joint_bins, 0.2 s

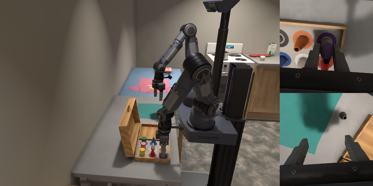R joints -47 19 -32 129 -14 42 -2, 321 -140 180, 0 -1 -100, -50 87 0, 70. L joints 46 26 21 136 -71 29 39, 276 310 62, -1 0 -100, 0 100 0, 24. Torso joints 579. Base. Camera 311 1249 783, 9 -92 -38, -99 -10 0

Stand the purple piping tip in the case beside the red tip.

128 128 128 128 128 128 128 163 127 129 127 128 125 127 131 42 128 128 128 128
